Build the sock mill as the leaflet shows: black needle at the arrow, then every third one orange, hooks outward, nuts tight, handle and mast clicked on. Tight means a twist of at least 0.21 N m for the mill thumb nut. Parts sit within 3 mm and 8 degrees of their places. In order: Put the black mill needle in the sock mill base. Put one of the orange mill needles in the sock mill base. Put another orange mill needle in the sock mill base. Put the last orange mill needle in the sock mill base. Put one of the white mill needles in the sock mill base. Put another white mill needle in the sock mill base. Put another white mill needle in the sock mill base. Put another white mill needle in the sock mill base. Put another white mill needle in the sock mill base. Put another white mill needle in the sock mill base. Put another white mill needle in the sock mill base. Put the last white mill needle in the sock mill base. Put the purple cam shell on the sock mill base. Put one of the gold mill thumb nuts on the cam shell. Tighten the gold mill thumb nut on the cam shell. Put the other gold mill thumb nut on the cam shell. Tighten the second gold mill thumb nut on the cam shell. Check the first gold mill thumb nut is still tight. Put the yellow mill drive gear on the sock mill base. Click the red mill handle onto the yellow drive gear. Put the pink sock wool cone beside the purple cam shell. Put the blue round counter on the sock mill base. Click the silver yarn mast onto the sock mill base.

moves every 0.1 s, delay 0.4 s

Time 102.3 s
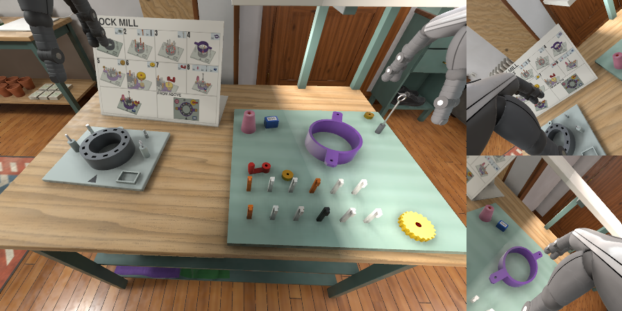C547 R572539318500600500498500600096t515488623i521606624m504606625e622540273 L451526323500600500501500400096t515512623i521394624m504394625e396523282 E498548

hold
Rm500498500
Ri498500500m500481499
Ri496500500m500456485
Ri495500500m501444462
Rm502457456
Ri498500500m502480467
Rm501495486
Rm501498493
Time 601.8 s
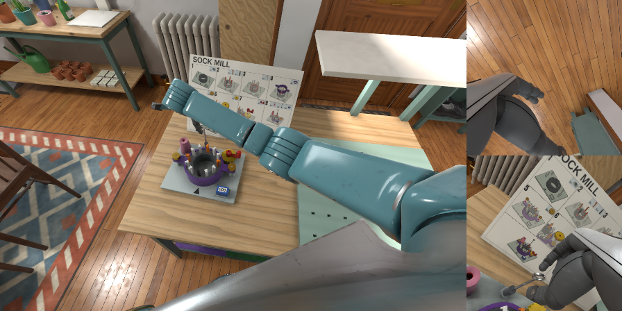C555 R474622373499600499536501593019t515523624i515570625m506544573e527578309 L439695127515524404518404478096t515512623i521394624m504394625e444589158 E479554

hold
R500499500t500497500i500503500
R500491500t500491500i500509500
R500480500t500486500i500514500
R500467500t500485500i500514500
R500458500
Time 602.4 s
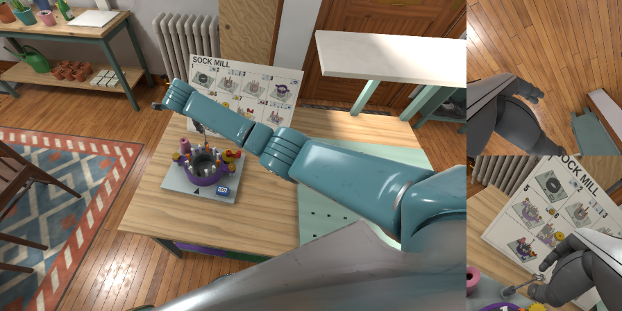C555 R474622373499600499536501593013t515527624i515567625m507543574e527578309 L439695127515524404518404478096t515512623i521394624m504394625e444589158 E479554

R500456501499500500500i500505500
R500458501
R500464500
R500472500
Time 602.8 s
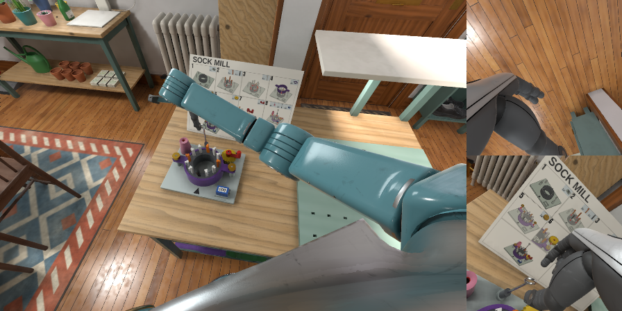C555 R474614373499600499536501593032t515515624i515579625m507544574e528576311 L439695127515524404518404478096t515512623i521394624m504394625e444589158 E479554

R500484500
hold
hold
hold
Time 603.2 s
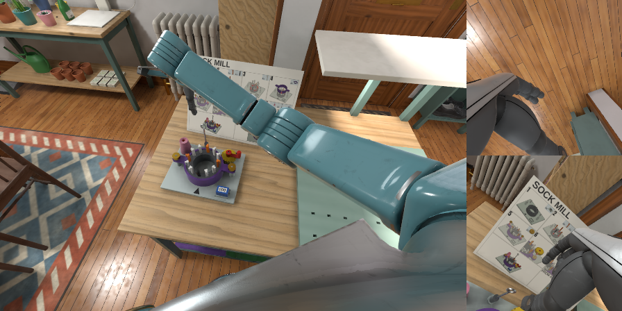C555 R474596373499600498535502593039t515509624i515584625m507544574e526570314 L439695127515524404518404479096t515512623i521394624m504394625e444589158 E479554

hold
hold
hold
hold
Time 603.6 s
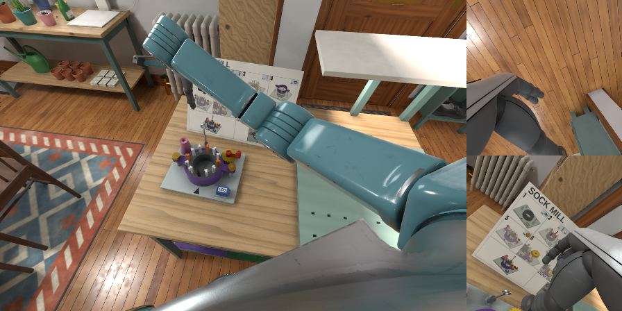C555 R474592373499600498536502593039t515509624i515584625m507544574e526568315 L439695127515524404518404478096t515512623i521394624m504394625e444589158 E479554

hold
hold
hold
hold
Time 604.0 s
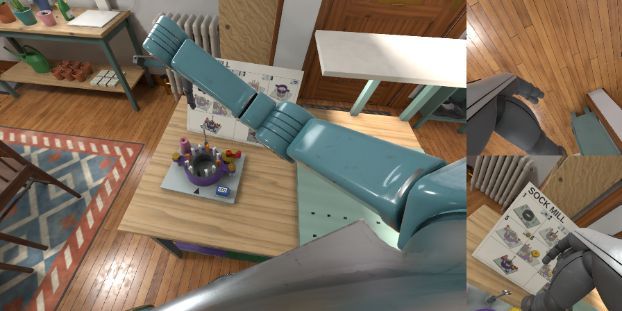C555 R474592373499600498536502593039t515509624i515584625m507544574e526568315 L439695127515524404518404478096t515512623i521394624m504394625e444589158 E479554

hold
hold
hold
hold
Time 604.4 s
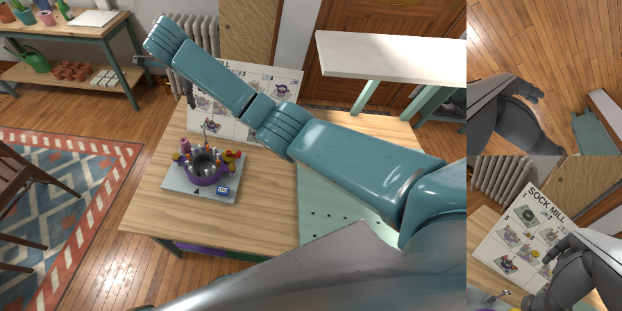C555 R474592373499600498536502593039t515509624i515584625m507544574e526568315 L439695127515524404518404478096t515512623i521394624m504394625e444589158 E479554

done
